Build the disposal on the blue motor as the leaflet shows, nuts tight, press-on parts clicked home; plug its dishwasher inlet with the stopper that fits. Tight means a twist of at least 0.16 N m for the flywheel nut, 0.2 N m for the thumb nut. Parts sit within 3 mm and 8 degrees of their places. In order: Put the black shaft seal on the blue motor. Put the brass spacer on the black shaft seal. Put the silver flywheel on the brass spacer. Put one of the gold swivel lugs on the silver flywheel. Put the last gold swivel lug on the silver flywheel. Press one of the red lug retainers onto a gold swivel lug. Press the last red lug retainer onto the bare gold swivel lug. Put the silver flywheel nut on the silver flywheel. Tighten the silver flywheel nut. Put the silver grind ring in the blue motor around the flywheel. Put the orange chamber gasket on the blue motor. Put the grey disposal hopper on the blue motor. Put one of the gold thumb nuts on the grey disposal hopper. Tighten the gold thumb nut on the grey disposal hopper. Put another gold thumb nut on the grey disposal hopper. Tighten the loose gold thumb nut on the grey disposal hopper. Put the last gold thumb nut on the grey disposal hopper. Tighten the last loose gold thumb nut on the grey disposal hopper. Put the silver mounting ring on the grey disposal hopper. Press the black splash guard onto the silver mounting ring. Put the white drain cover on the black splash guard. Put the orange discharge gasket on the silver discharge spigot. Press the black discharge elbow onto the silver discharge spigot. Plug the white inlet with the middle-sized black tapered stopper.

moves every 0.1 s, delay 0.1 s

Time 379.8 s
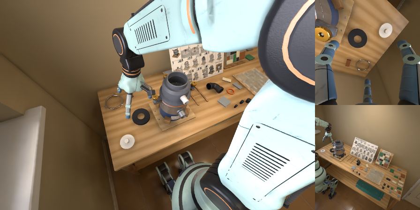C557 R471606325487599494409486460142t500419647i571541647m429541647e535507273

R527499488
R521500517t500501500
R497500533
R477501515
R475502483t500490497
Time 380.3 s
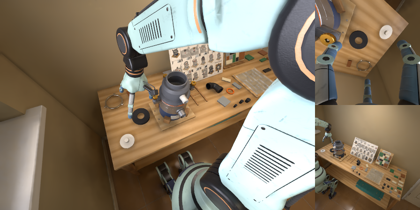C557 R474606328487599494409486460142t500423648i571541647m429541647e536507273

R501500474t500497499
R527499488
R520500517t500501500
R499501533
R483502513
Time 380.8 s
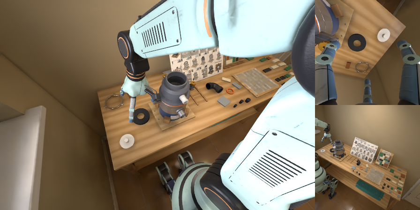C557 R476605325487599494409485461142t500427649i571541647m429541647e538506271

R482502479t500490497
R493499472
R503499486t500499500
R505500499
hold
